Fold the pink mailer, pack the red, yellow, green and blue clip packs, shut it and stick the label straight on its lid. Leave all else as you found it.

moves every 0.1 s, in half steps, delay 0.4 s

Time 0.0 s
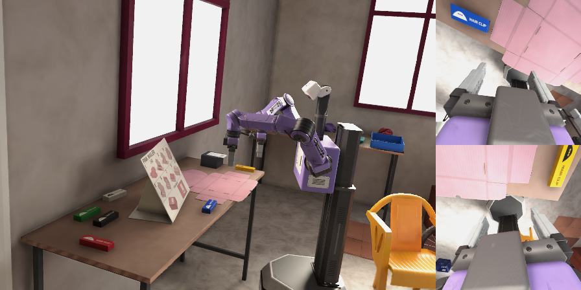C514 R573641804500600500506500600094e613571876 L529633720500600500507500600094e601576678

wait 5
R462532491500508500460 L486538525500510500460
R424564481500516500460 L473576550500520500460
R392592474498526499460e416526442 L458608569498530499460
R378598473498530499460e410538437 L450620573498534499460
R375598473499530502460e411546435 L450620573500532500476
R376594475500528503486e416554432 L453618572502528501500
R381590475500522503500e422558434 L457614570503520502500
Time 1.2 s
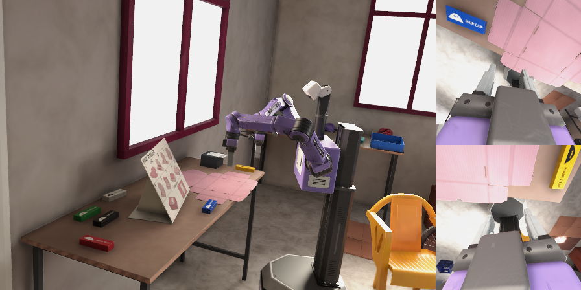C514 R566646802500600500511500599042e606572871 L527639724500600500513500599039e595578681

R388582479500516503500e432562441 L461606566
R416560485499510502500 L471578548
R449538492 L482548531
R477516498 L494520515
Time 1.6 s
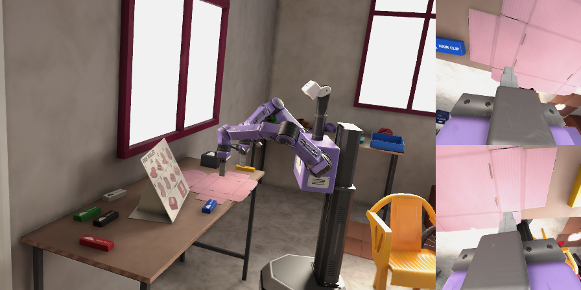C514 R548660798501600500526500597000e594578863 L519657735501600499528501596000e585584688

hold
hold
R498500499 L500502500
hold
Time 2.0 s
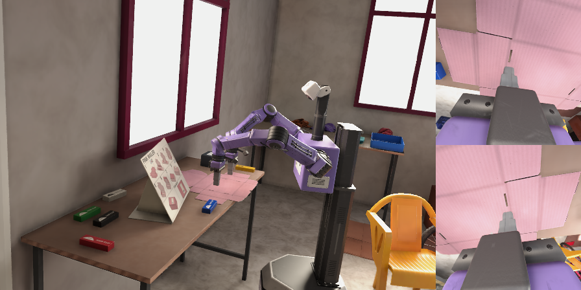C514 R533672796501600500533500594000e585587855 L514671744501600500533500594000e577591695

hold
R501514498 L500512500
R501526498 L501526498
R501534498 L501534498
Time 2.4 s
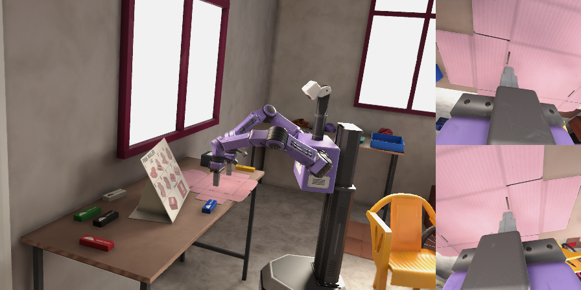C514 R532672796500600500533500594000e584588854 L514672744500600500533500594000e577591695

R500532500 L501532498e492516497
R500526500 L500526500e492516497
R500520500 L500520500
R500514500 L500514500
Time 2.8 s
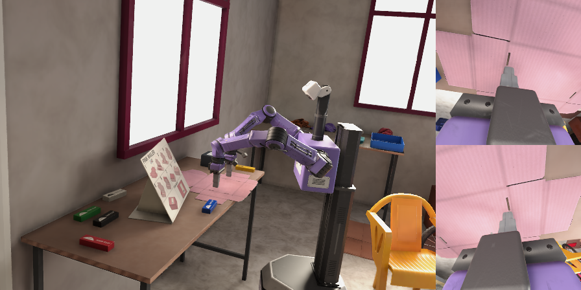C514 R532675795500600500533500594000e584589853 L514676744500600500533500594000e576592696

hold
hold
hold
R500508500 L500506500
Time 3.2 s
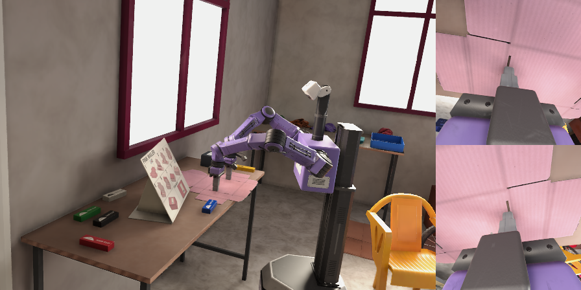C514 R532679795500600500533500594000e583590853 L514679744500600500533500594000e575594695

R502510501 L500508500500502500500
R507510508500502500500 L502510507
R513510512 L508510513500504500500
R517510518501504498500 L510510520498504499500
R520510520501504498500 L510510523498504499500
R519510522501504498500 L510510523501504498500
R520510520501504498500e509496522 L510510523501504498500
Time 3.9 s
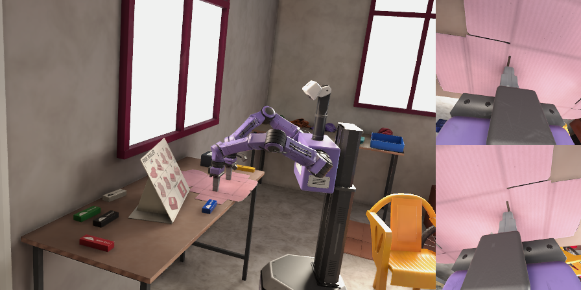C514 R532679795499600499534501594000e583590854 L514679745500600500534500594000e575594696

R519510522501506498500 L512510524501506498500
R519510522 L512510524
R514510518 L508510519500504500500
hold
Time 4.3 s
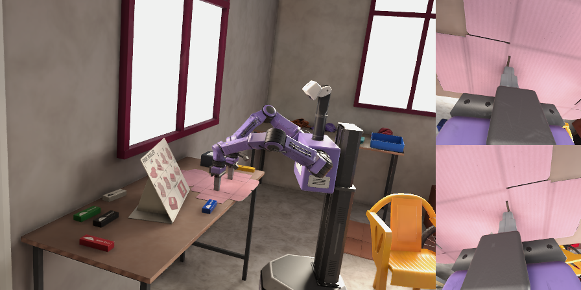C514 R535679798499600500536501593000e584588855 L515679747500600500536500593000e575594697

hold
hold
hold
R500494503 L500492500
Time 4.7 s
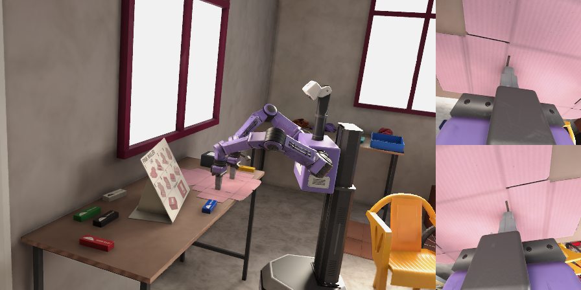C514 R538679801500600500538500592000e586587859 L517679751500600500538500592000e575593699

R505476504 L501474498
R524448508 L511448478
R550428513e545456534 L526428455e538466449
R588440523e558452549 L547440420e554470418
R616466532e565456559 L560466397e564482398
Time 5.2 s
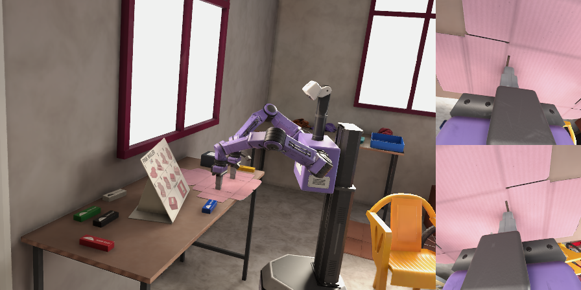C514 R538679801500600500538500592000e587586859 L517679751500600500539500592000e575592698

R632490537e571462561 L567490381e576494389
R637502538e573468560 L570500377e580506390
R628514536e563478553 L567512388e576518402
R610522530e547486540 L558524403
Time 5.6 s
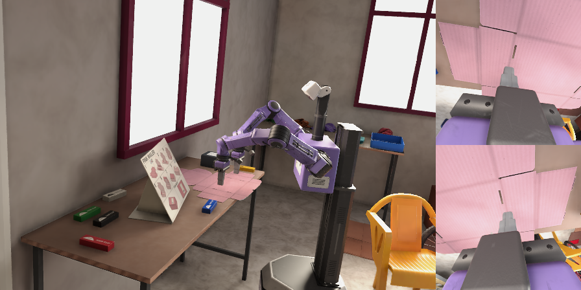C514 R545670803500600500538500592000e592581864 L521670745500600500539500592000e580588692

R578524523 L541526433
R545518514 L523520460
R521510506 L512512481
hold
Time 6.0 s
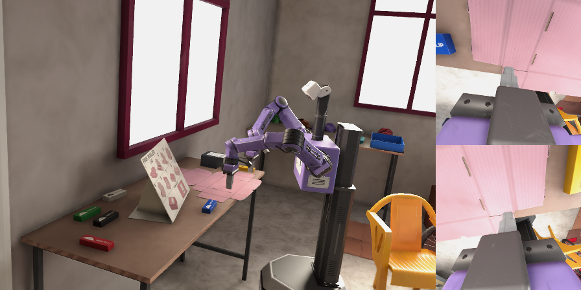C514 R569669810499600500538500592000e606575875 L533669723499600501538500592000e595589670

hold
R502500501 L500500500
hold
hold
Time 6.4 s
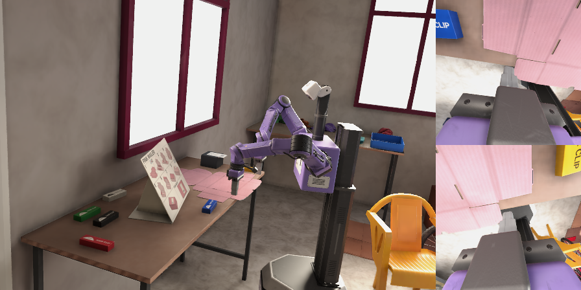C514 R576672812500600500538500592000e608574877 L537672717500600500539500592000e599591666

R498524499 L500522500
R497544498 L500544500
R496548495 L500548500
R495534494 L499536504
R494518488e483508490 L504518511
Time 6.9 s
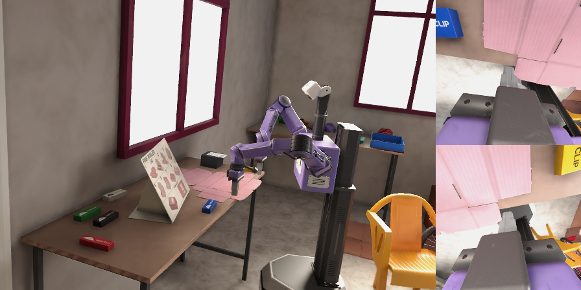C514 R577673812500600500538500592000e608574876 L537673716500600500539500592000e599591666

R494506485 L508508516
R495502486 L506502515
R496500492 L503498510
R499496494 L501496506
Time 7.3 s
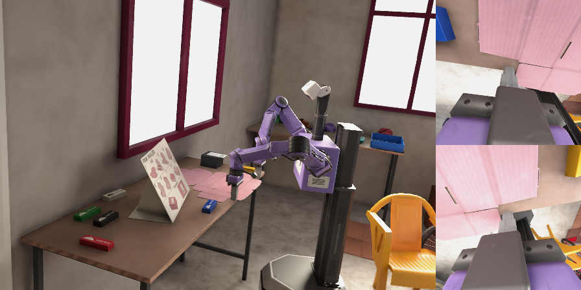C514 R576679811500600500538500592000e604575873 L537680717500600500539500592000e596593667

R500492497 L500492503
R498484496 L502484504
R498476496 L502476504
R496466492 L504468508
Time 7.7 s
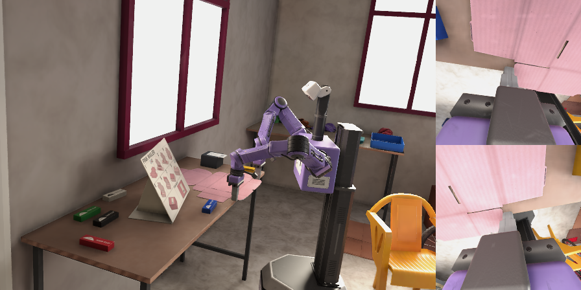C514 R575680809500600500538499592000e602576872 L538680719500600500539500592000e596593667

R496460489 L506462512e508490499
R494458485 L508458516e507490500
R493462482 L507462518
R497482490 L504484508
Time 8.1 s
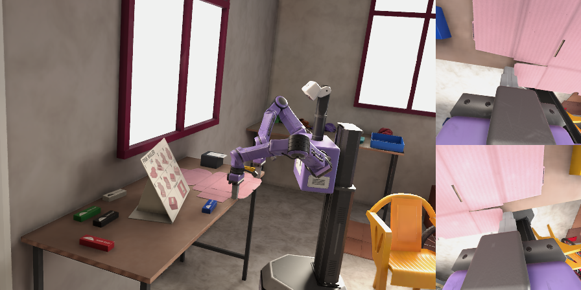C514 R575676809500600501538499592000e604575872 L538676719500600499539501592000e597591668

R500508503e498508509 L498508496
R504528511 L496528489
R505536514 L495536486
R506528515 L494528485
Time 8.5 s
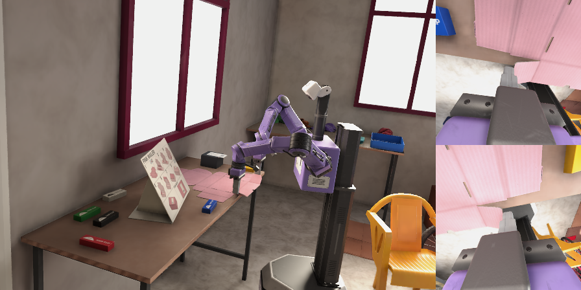C514 R575670807500600501538499592000e606573872 L539670721500600499539501592000e598589668

R506518515 L495520484
R505518514 L495518486
R504522508 L498522493
R500520497496500502500 L500520503504500498500
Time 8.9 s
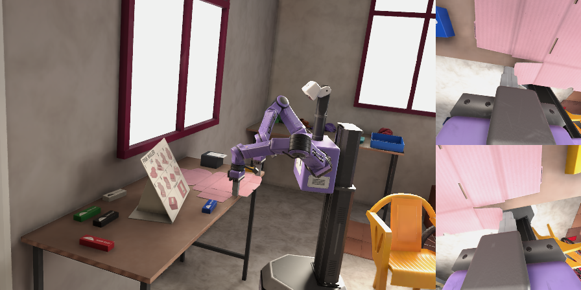C514 R575675809500600500538500592000e605575873 L538675719500600500539500592000e597591667

R496512489493500502500 L503510512507500498500
R495498486489500504500 L505496514511500496500
R496484489489500504500 L506484512511500496500
R496472489488500506500e517504528 L506474512511500496500
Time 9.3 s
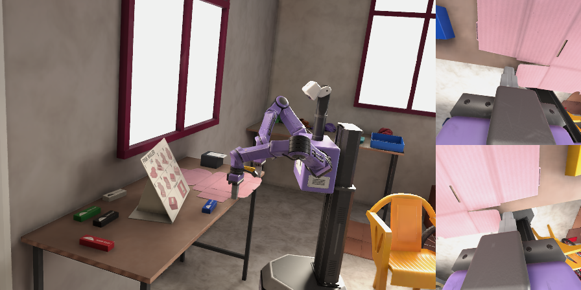C514 R576678811500600500538500592000e605575874 L537678717500600500539500592000e597593667

R494464485489500504500e516504525 L508464516511500496500
R489458474489500504500e512502517 L511458526511500496500
R485454464489500504500 L514454535511500496500
R482458454 L519460544508500496500
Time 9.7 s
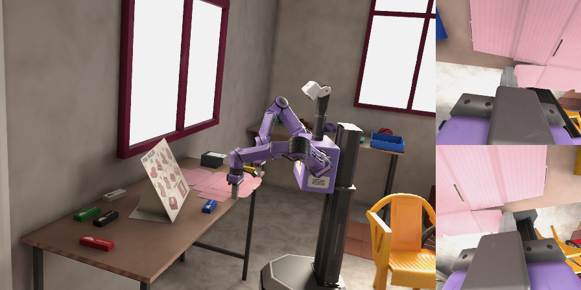C514 R575678809498600495538506592000e605576875 L538677719502600505538494592000e597594666

R478468449 L522470551e497486510
R476480445497500500500 L522482557
R475484441 L521484558
R475492436e465496446 L525492564
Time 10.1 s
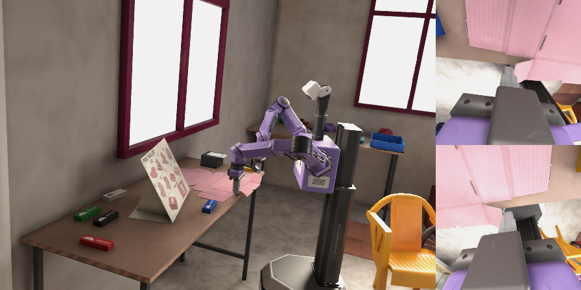C514 R574670805495599489538512592000e607576878 L540670723504599511538488592000e599592665

R475502434e460502440 L528500566
R474516435e457508438 L528516566
R474530438e457512438 L524530561
R478542449e461516443 L522544551
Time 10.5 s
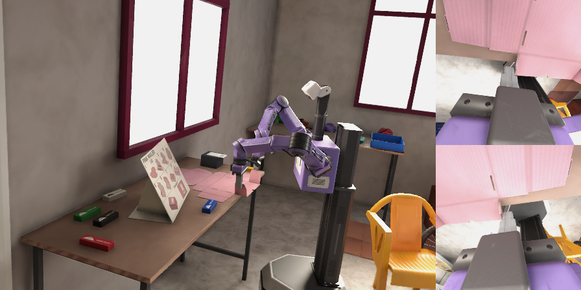C514 R570667796495599488538513592000e604574872 L543667732506599512538487592000e598590668

R484550458e463520450 L517552540
R489550472 L512550527
R493544482 L507544518
R496528492 L504528508
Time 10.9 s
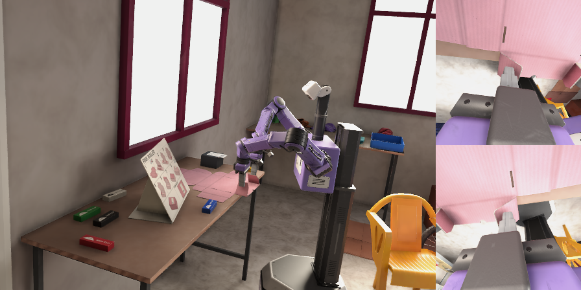C514 R565670784495599488538513592000e596575859 L548670744505599512538487592000e593586675

L502514504
hold
hold
R505470516 L494470485
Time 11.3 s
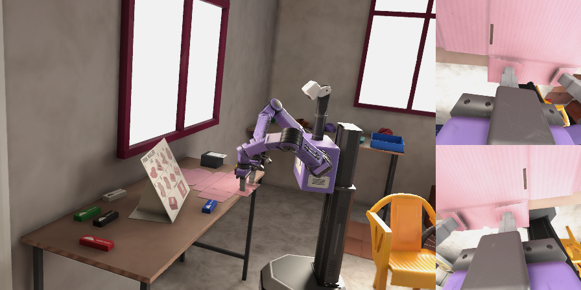C514 R563678780495599487538514591000e591578854 L550678748505599512538486591000e589587678

R512436537e539478552 L485434466e534492471
R517410563504500498500e558472576 L469410442496500502500e545490464
R522412584508500496500e562476584 L459410429493500502500
R519430602514500495500e562484584 L441430415489500504500
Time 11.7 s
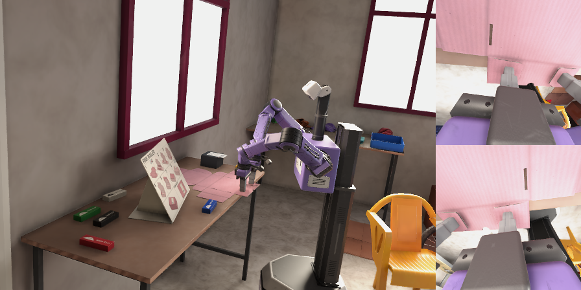C514 R563678780495599487538514591000e591578853 L550678748505599512538487592000e589587678

R511452616515500494500 L426452409486500505500
R499478624515500494500 L412478411485500506500
R488498629515500494500e540516570 L403498417484500505500
R481514628515500494500e529526564 L395514423484500505500
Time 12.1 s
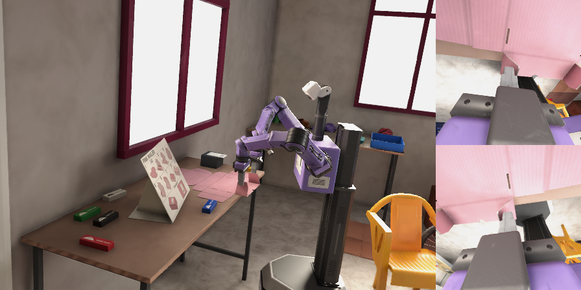C514 R567663793496599490538511592000e602574867 L543663737504599510538489592000e596586672

R474524628515500494500e524530558 L391522428485500506500
R472528627515500494500e522532554 L390528430485500506500
R472530624515500494500e521532548 L395530431487500508500
R478544606514500495500e510532540 L411544443488500506500
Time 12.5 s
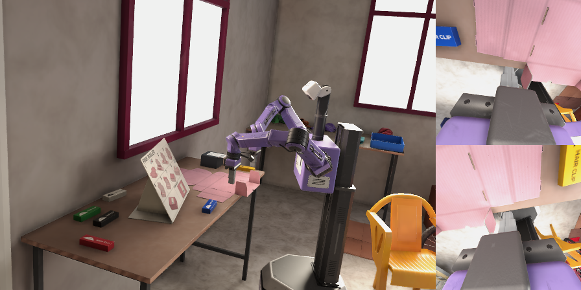C514 R566661813499600498539502592000e609576879 L528661723501600502538498592000e593587674

R483556582 L431556455
R489552554507500498500 L454550471495500504500
R493534530 L473536482
R498516513
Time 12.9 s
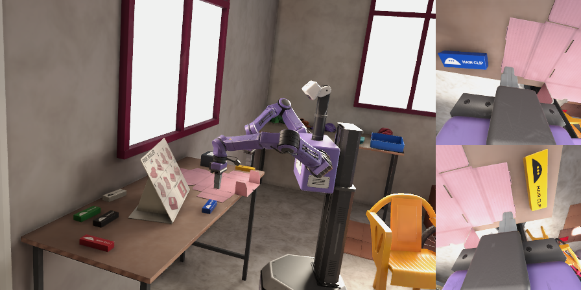C514 R561666833502600505538495592000e613581888 L511666712498600495538506592000e585592679

hold
hold
hold
R500518500 L500518500
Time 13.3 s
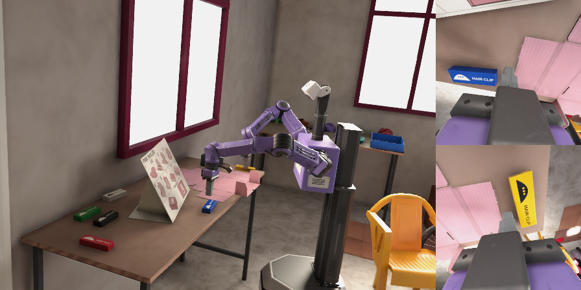C514 R559673840504600508538492592000e612584890 L505673708497600493538508592000e581596682

R498534499 L499534502
R500538497 L500540503
R496530495 L501530506
R496516489 L505516514e497506500
R493506482 L508506519e497504500
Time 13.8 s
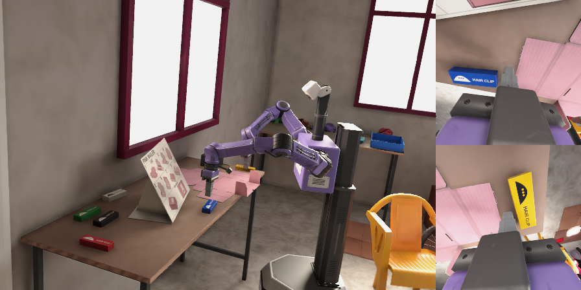C514 R560675840503600508538491592000e611585890 L505674708497600492538508592000e581596682

R495500484 L508502516
R496500489 L504500511
R498496493 L502496504
R500492497 L500492503
